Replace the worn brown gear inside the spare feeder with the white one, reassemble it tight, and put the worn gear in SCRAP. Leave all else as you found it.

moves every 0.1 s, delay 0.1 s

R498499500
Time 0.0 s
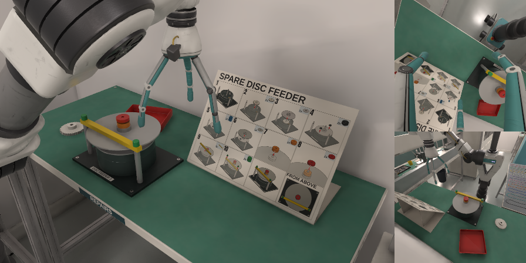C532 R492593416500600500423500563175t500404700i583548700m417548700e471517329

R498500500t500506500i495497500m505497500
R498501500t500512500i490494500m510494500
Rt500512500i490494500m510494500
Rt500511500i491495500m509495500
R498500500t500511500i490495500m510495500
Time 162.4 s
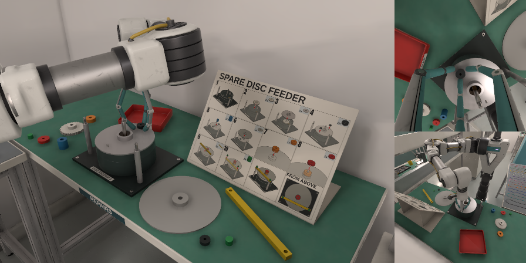C532 R456635479500600500459500409032t500478699i519511699m481511699e488550396

R499499500500573500500
R498499500500572500500e500495500
R498499500500572500500
R498498500500573500500
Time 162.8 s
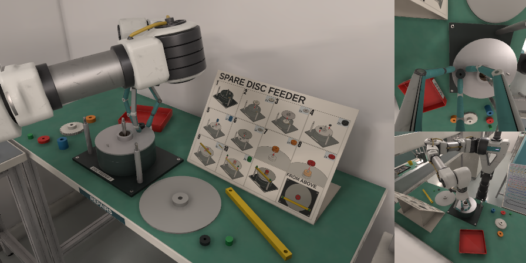C532 R456635479500600500405500470032t500478699i519511699m481511699e488549396

R499499499499573500500
R499499500499572500500t500501500i499499500m502499500
R499499500500562500500t500504500i496498500m504498500
R498498500500549500500m504498500e499495500
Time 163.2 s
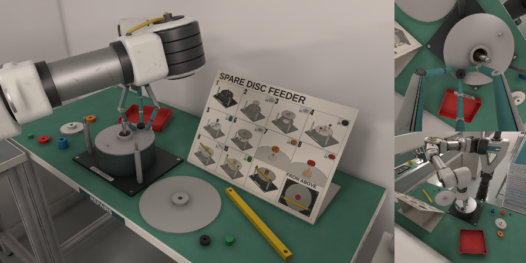C532 R456635478500600500414500550030t500478699i518511699m482510699e488547397

R498499499500531500500t500504500i496498500m504498500
R499499500500516500500t500504500i497498500m503498500
R499499500t500503499i495497498m504497498
Rt500506497i490495496m510494496
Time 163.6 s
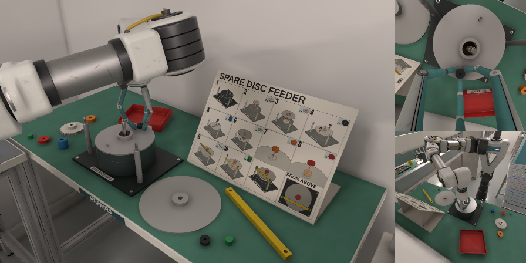C532 R456635478500600500436500577022t500482699i516508700m485509700e487546397

Rt500509497i486494495m513492495
Rt500509497
R499498500500490499500i486494495
R499498500500468500500t500509497
R498498500500447500500i485493495m513492495
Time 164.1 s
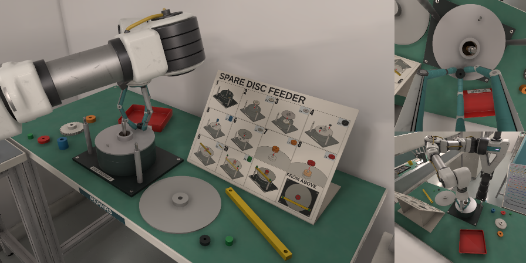C532 R456635478500600500435500576020t500484698i515508699m486508699e487546397

R499498500500434500500m514492495
R499498500500429500500
R499498500500428500500t500510497i485492494m515492494e501504499
R498498500500427500500t500511496i484491493m518491493
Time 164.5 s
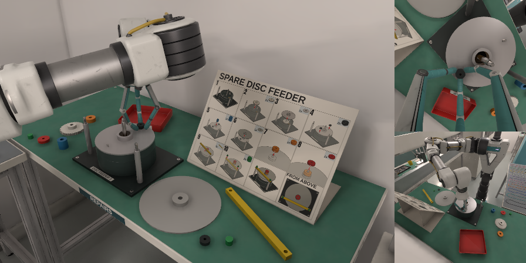C532 R456635478500600500402500520020t500484698i514508699m486508699e488548397

R498498500501427500500t500512496i483490493
R498498500501427500500m519490492
R498498500501427500500
R498498500500427499500
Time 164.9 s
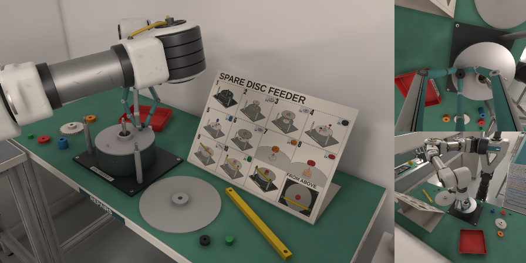C532 R456635478500600500420500440019t500484698i514508699m486508699e488550396

R498498500500428499500e501502498
R498498500500428500500
R499498499500427500500
R499498499500427500500
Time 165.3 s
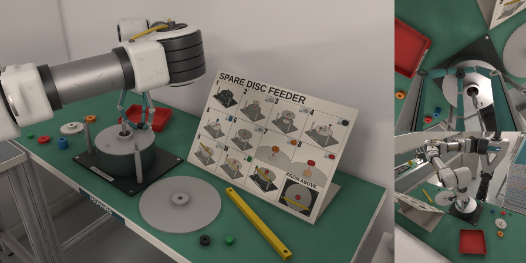C532 R456635479500600500491500400019t500484698i514508699m486508699e488551396

R499498499500427500500
R499498500500428500500
R499498500500428500500t500510497i485493495m517492494e501502498
R499498500501427500500t500512497i483492494m519491493
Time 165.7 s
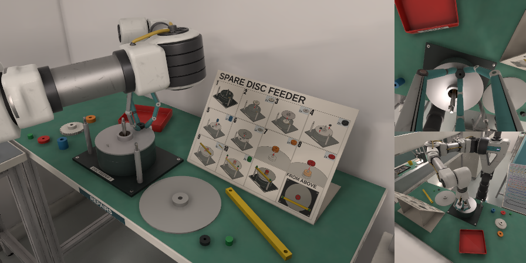C532 R456635479500600500568500426019t500484698i514508698m486508699e488553396

R499498499501427500500t500510497i485493495m517492494
R499499499500427500500t500512496i483492493m519491492
R499499500500427500500
R499498500500427500500m519492493
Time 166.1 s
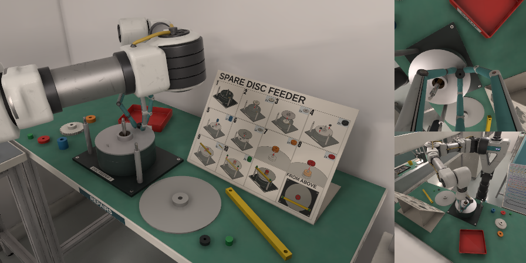C532 R456635479500600500600500501020t500483698i514508699m486508699e489554396

R499498500500427500500
R499498500500428500500e500500500
R499498500500428500500
R499498500500433500500t500507498i490495497m511495497
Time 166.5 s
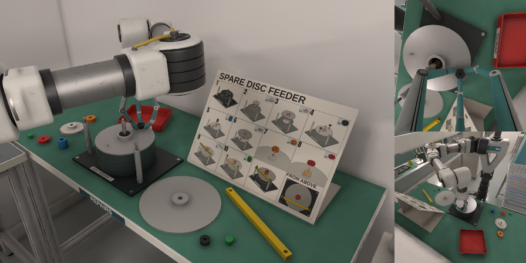C532 R456635478500600500566500575019t500484698i514508699m486508699e489555396

R499498500500443500500t500501500i499500500m501499500
R499498500500459500500t500499500i501500500m499500500
R499499500500476500500t500498500i501501500m499501500
Ri501501499m499502499
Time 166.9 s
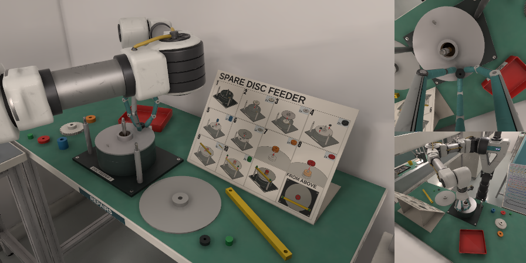C532 R456634478500600500504500600022t500482699i515509699m485508699e489555396

Rt500498500i502501500m498502500
Rt500497500i503501500m497502500
Ri503501500m496502500
R498499499500503500500t500500501i501501500m498501500
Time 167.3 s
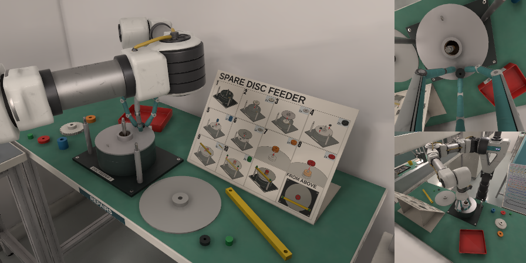C532 R456634479499600500494500600027t500480699i517510699m483510699e489555396

R498499500500521499500t500500501
R498499500500544499500i500501500
R498498500500561500500
R498498500500569500500e501498498
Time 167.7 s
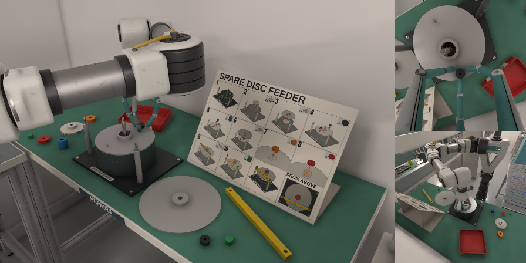C532 R456635479500600500515500599031t500478700i519511699m481511699e489555396

R499499499500572500500t500499500
R499499500500573500500
R499499500500573500500e500495499
R499499500500572500500
